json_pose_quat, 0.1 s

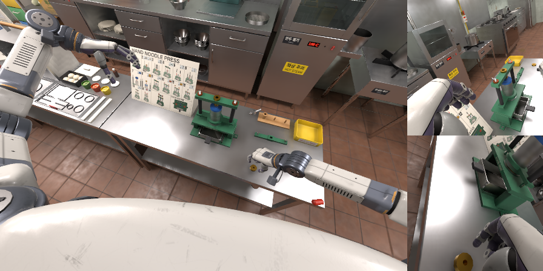R 421 -186 809, -1 0 -100, 66 75 0, 29, tips 15 17 124, 15 77 126, 6 44 75, -10 40 66, -22 39 60. L 567 375 1143, -15 -42 -90, -59 76 -26, 90, tips 15 6 124, 20 -99 125, 4 -99 125, -12 -99 121, -28 -99 105. Base. Head 9 58. Camera 118 11 1506, 52 8 -85, 16 -99 0
{"right": {"position": [0.421, -0.186, 0.809], "rotation": [0.003, -0.352, -0.936, 0.000], "gripper": 0.029, "thumb": [0.015, 0.017, 0.124], "index": [0.015, 0.077, 0.126], "middle": [0.006, 0.044, 0.075], "ring": [-0.010, 0.040, 0.066], "little": [-0.022, 0.039, 0.060]}, "left": {"position": [0.567, 0.375, 1.143], "rotation": [0.136, 0.293, -0.928, 0.184], "gripper": 0.090, "thumb": [0.015, 0.006, 0.124], "index": [0.020, -0.099, 0.125], "middle": [0.004, -0.099, 0.125], "ring": [-0.012, -0.099, 0.121], "little": [-0.028, -0.099, 0.105]}, "base": [0.000, 0.000, 0.000], "head": [0.157, 1.012]}

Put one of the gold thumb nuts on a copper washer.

{"right": {"position": [0.421, -0.186, 0.790], "rotation": [0.002, -0.353, -0.936, 0.000], "index": [0.015, 0.078, 0.125], "ring": [-0.010, 0.040, 0.067], "little": [-0.021, 0.039, 0.060]}, "left": {"index": [0.021, -0.100, 0.125]}, "head": [0.155, 1.011]}
